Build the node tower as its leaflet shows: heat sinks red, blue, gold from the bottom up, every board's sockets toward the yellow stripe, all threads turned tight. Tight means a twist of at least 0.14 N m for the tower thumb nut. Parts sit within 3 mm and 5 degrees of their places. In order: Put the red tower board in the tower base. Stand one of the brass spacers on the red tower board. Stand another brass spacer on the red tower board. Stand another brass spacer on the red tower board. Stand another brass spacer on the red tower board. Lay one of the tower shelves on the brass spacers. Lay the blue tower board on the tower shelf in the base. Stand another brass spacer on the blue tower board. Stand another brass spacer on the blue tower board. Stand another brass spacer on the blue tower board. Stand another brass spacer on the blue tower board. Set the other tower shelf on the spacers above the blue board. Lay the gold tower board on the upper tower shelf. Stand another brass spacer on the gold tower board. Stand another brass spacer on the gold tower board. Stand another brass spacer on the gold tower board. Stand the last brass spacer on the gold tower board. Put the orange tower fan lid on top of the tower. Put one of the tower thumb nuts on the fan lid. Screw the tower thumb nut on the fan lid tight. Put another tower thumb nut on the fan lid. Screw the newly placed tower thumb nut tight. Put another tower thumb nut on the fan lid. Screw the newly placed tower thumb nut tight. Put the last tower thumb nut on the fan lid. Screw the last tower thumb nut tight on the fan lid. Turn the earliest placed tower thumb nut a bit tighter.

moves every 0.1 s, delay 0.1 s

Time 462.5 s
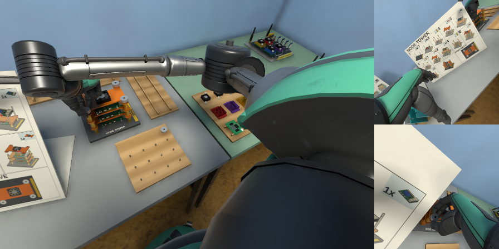C551 R440590330499600502479498598015t514532625i524562625m506562625r490542558l479541552e526553336 L376566221500600500530500405096t515512623i521394624m504394625r487393622l472396602e428510128 E454546

Rt503503499m501499499r500499502l500499502
R499500500500498499500t503502499i499500500
R499499500500486499500t501501500i500500499m500499500r500500499l500501500e512493505
R500498501500471499500t499500500i500501500m499500500l500501499
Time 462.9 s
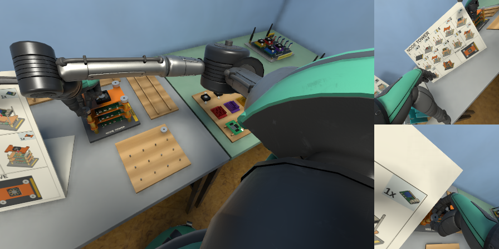C551 R440590330499600502477498597017t515531624i523562625m506562625r490541560l479540554e525553336 L376566221500600500530500404096t515512623i521394624m504394625r487393622l472396602e428510128 E454546

R501497501500460499500t499499500m499501500
R501496501499454499500t499499500i500502501m500502500
R502497501499450499500t500498500i500503500m500503500
R502498501500449500500t500495500i500505500m500505500l501499500e536487501
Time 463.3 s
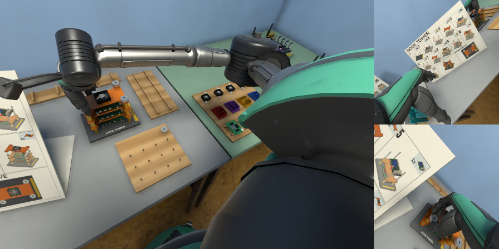C551 R440588330500600501426499567020t514529625i523564625m506564625r490542558l478541553e539549339 L376566221500600500530500404096t515512623i521394624m504394625r487393622l472396602e428510128 E454546

R501499501500451501500t500496500i500503500r500500502l500500502
R500499501499452500500t501498500i500502500l500499502
R500500502499452500500m501501500r500497504l501498503
R500500502499452500500r500498504l501498503
